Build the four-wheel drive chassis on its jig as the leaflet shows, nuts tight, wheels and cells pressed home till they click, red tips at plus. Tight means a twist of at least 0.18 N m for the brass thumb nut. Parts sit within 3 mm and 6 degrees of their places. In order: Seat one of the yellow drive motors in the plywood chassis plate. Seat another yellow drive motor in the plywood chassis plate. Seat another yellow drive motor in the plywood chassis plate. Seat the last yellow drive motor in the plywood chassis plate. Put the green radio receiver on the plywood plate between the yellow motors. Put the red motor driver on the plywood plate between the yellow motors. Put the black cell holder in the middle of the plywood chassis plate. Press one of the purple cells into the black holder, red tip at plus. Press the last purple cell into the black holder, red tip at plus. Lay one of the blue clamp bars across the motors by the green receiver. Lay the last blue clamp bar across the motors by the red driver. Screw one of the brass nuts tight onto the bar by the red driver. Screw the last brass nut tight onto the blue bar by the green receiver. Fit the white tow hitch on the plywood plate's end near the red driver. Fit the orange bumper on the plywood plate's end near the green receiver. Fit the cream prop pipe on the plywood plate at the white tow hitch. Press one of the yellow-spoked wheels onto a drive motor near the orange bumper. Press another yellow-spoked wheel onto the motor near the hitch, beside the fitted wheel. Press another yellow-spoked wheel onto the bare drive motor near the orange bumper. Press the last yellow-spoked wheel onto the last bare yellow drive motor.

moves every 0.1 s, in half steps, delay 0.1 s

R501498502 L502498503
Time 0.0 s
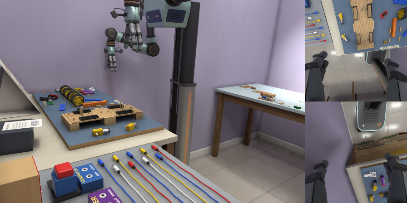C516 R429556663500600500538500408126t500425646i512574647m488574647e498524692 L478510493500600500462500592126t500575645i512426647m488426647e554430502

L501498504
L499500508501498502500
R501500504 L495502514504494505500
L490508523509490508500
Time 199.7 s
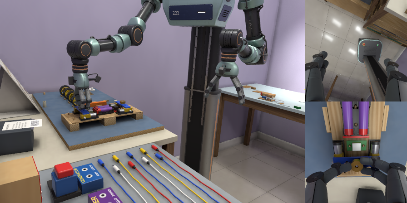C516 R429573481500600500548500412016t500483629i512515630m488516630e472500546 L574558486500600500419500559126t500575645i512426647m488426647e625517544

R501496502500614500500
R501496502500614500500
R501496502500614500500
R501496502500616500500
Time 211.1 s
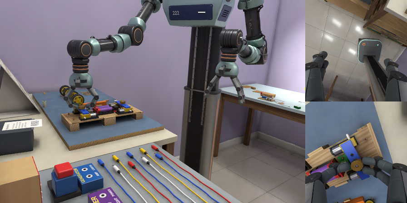C516 R430573480500600500404500472025t500478630i512521631m488520630e472500546 L574558486500600500419500559126t500575645i512426647m488426647e625517544

R500498503500384500500
R501498504500382500500
R500498503500384500500
R500498503502384499500
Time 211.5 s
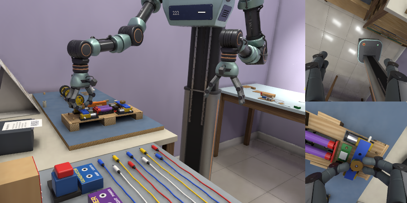C516 R430573480499600500458500409025t500478630i512521631m488520630e473500546 L574558486500600500419500559126t500575645i512426647m488426647e625517544

R500496503502382499500
R501496502500384500500
R501498502499384498500
R501498502500382500500
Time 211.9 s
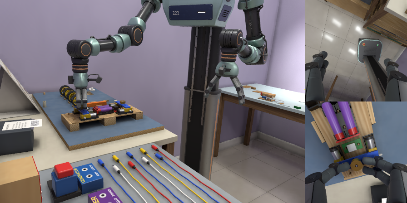C516 R430573480500600500540500408025t500478630i512521631m488520630e472500546 L574558486500600500419500559126t500575645i512426647m488426647e625517544

R498498501500382500500
R501498502500382500500
R501498502500380500500
R501498502500384500500
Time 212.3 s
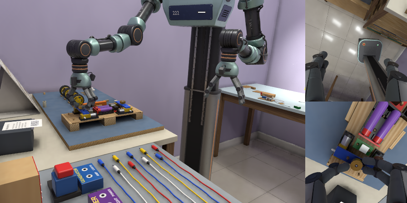C516 R429573480500600500596500471025t500478630i512521631m488520630e472500546 L574558486500600500419500559126t500575645i512426647m488426647e625517544

R501498502500384500500
R501498502500386500500
R501498502500392500500
R501496502500430500500
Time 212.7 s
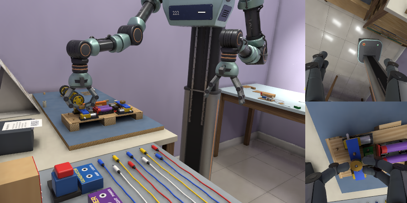C516 R429573480500600500586500551025t500478630i512521631m488520630e472500546 L574558486500600500419500559126t500575645i512426647m488426647e625517544

R501498502500472500500
R501498502
hold
Rt500505500i500496500m500496500
Ri500495500m500495500
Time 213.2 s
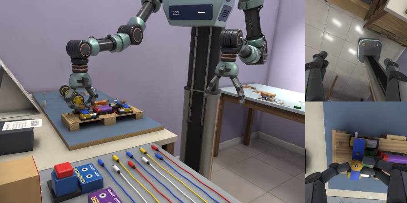C516 R429573480500600500573500569025t500478630i512521631m488520630e472499546 L574558486500600500419500559126t500575645i512426647m488426647e625517544

R501498502500502500500t500505500i500495500
R501498502500508500500t500499500i500495500m500495500
R501498502498516501500t500502497i500497498m500497498
R501498502498540501500t500507495i500494496m500494497
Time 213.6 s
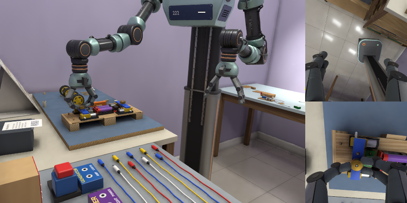C516 R429573480500600500574500567019t500481630i512517631m488517631e472499546 L574558486500600500419500559126t500575645i512426647m488426647e625517544

R501498502500566500500t500512493i500492495m500492495
R500498503499590498500t500511495
R500498503500604500500t500511495i500490496m500491496
R501498502500614500500
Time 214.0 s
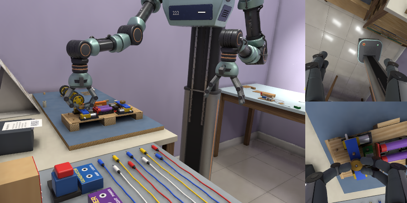C516 R429573480500600500596500529017t500482629i512517631m488516630e472500546 L573558486500600500419500559126t500575645i512426647m488426647e625517544

R502498503500616500500i500490495
R502498503498618501500
R502498503500618500500
R502498503500616500500
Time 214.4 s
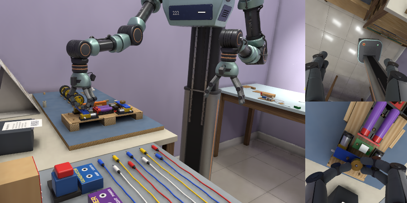C516 R429573480500600500586500449017t500482629i512517631m488516631e472500546 L573558486500600500419500559126t500575645i512426647m488426647e625517544

R501498502500614500500
R501498502501614502500
R503498500500614500500
R503498500500616500500
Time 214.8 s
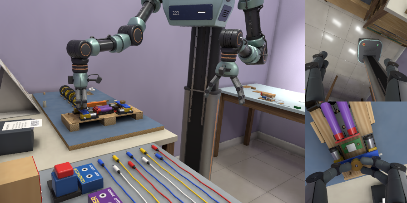C516 R429573480500600500519500402017t500482629i512517631m488516631e472500546 L574558486500600500419500559126t500575645i512426647m488426647e625517544

R503498500500618500500
R503498500500616500500
R503498500500614500500
R503498500500616500500
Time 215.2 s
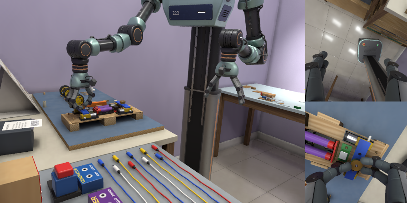C516 R430573480500600500439500421017t500482629i512516631m488516631e472500546 L574558486500600500419500559126t500575645i512426647m488426647e625517544

R503498500500614500500
R502498499500616500500
R500498500500614500500
R500498500500614500500
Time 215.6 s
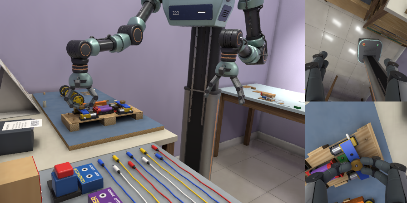C516 R430573480500600500400501493017t500482629i512517631m488516631e472499546 L573558486500600500419500559126t500575645i512426647m488426647e625517544

R500498500500616500500m500490494
R500498500500616500500
R500498500500614500500
R500498500500616500500
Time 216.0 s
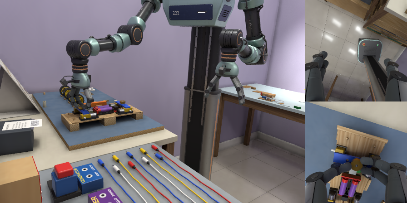C516 R430573480501600500428500569017t500482629i512517631m488516631e472499546 L574558486500600500419500559126t500575645i512426647m488426647e625517544

R500498500500618500500
R500498500500616500500
R498498501500608500500
R500498503500568500500
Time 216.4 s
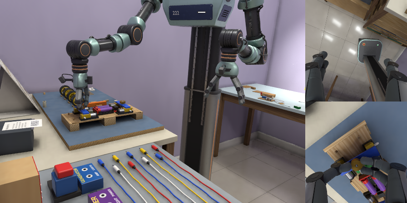C516 R430573480501600500504500600017t500482629i512517631m488516631e472499546 L574558486500600500419500559126t500575645i512426647m488426647e625517544

R501498502500526500500
hold
hold
R501498502500496500500t500508497i500492496m500492496
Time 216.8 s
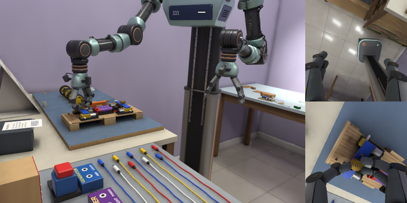C516 R430573480501600500534500594017t500482629i512517631m488516631e472499546 L574558486500600500419500559126t500575645i512426647m488426647e625517544

R501498502500488500500t500503499i500497499m500497499
R501498502500468500500t500499500i500501500m500501500
R501498502500444500500t500498500i500502500m500502500
R501500502500416500500t500497500i500503500m500504500
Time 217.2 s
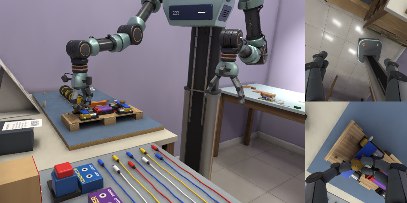C516 R430573480501600500518500598019t500481629i512518631m488517631e472499546 L574558486500600500419500559126t500575645i512426647m488426647e625517544

R501498502498398501500m500503500
R502498503498390501500i500502500
R501498504500388500500m500501500
R501498504500384500500
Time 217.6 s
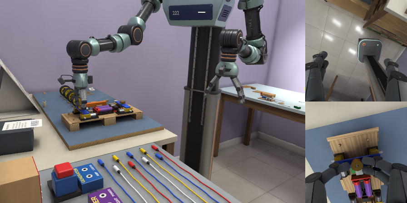C516 R430573480500600500447500585024t500479629i512520631m488520631e472500546 L574558486500600500419500559126t500575645i512426647m488426647e625517544

R501498502500388500500
R502498503500388500500
R502498503500388500500
R501498504500390500500
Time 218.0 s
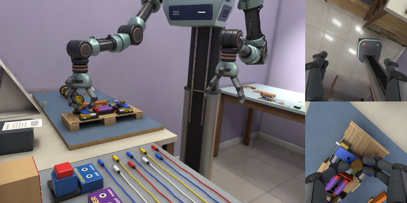C516 R430573480500600500402500520025t500478629i512521631m488520631e472499546 L574558486500600500419500559126t500575645i512426647m488426647e625517544

R501498504500386500500
R500498503500388500500
R500498503500388500500
R500498503500388500500
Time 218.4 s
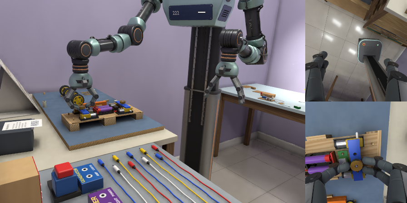C516 R430573480500600500419500442025t500478629i512521631m488520631e472500546 L574558486500600500419500559126t500575645i512426647m488426647e625517544

R502498503500388500500
R501498502500386500500
R501498502500388500500
R500498503500388500500
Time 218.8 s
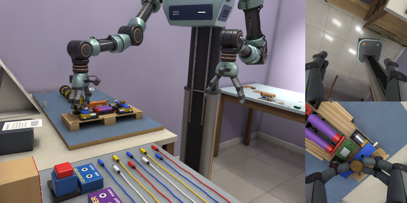C516 R430573480499600500488500401025t500478629i512521631m488520631e472500546 L574558486500600500419500559126t500575645i512426647m488426647e625517544

R500498503500390500500
R500498503500390500500
R500498503500388500500
R501498502500388500500
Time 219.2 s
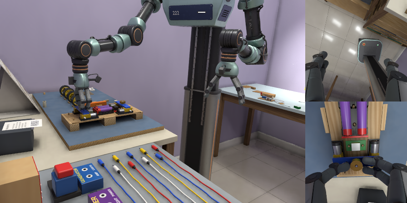C516 R429573480500600500564500423025t500478629i512521631m488520631e472500546 L574558486500600500419500559126t500575645i512426647m488426647e625517544

R501498502500388500500
R500496500500390500500
R500498500500396500500
R501498502500432500500
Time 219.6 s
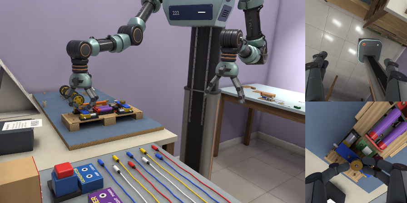C516 R429573480500600499600500493025t500478629i512521631m488520631e472500546 L574558486500600500419500559126t500575645i512426647m488426647e625517544

hold
hold
hold
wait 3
R501500502
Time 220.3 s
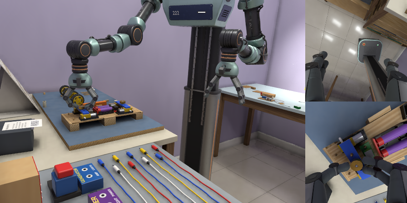C516 R429573480500600500599500513025t500478629i512521631m488520631e472500546 L574558486500600500419500559126t500575645i512426647m488426647e625517544

hold
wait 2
Rt500506500i500494500m500495500
R501498504500502500500
R501498504500506500500t500502500m500495500
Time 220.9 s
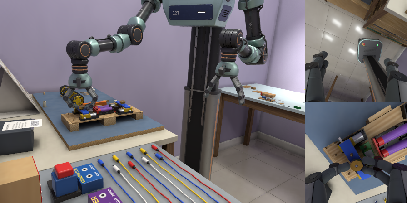C516 R429574480500600500599500513023t500480629i512520631m488520631e472500546 L574558486500600500419500559126t500575645i512426647m488426647e625517544

R501498504500516500500t500499499i500499499m500499499
R501498504500540500500t500506496i500494497m500494497
R501498504500566500500t500514492i500489494m500489494
R501496502500590500500t500518489i500485492m500485492
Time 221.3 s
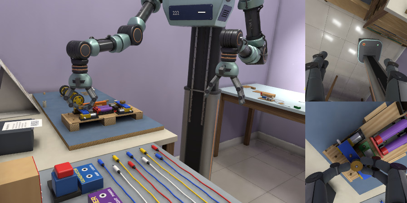C516 R429574480500600500600500499018t500481629i512516631m488517631e472500546 L574558486500600500419500559126t500575645i512426647m488426647e625517544

R501496502500606500500
R501496502500614500500t500517489i500486492m500484492
R501496502500616500500
R501496502500616500500
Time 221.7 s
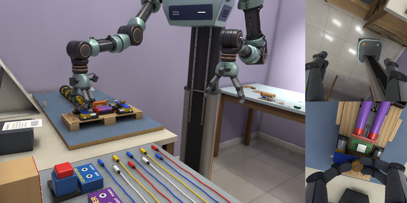C516 R429574481500600500574500432015t500483629i512515630m488516630e472500546 L574558486500600500419500559126t500575645i512426647m488426647e625517544

R501496502500618500500
R500496500498618501500
R500496500498616501500
R500494500498616501500
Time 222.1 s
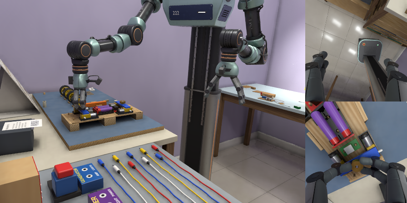C516 R430574481500600501499501400015t500483629i512515630m488515630e472500546 L574558486500600500419500559126t500575645i512426647m488426647e625517544

R500494500499618498500
R498494501499616498500
R498494501498616501500
R498494501500618503500
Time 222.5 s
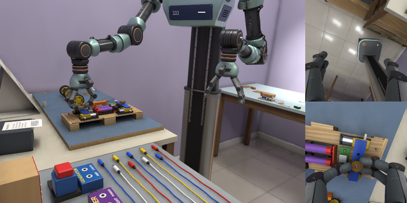C516 R430574480501600501425501434015t500483629i512515630m488515630e472500546 L574558486500600500419500559126t500575645i512426647m488426647e625517544

R498494501498616501500
R498494501498600501500
R500496503500556500500
hold
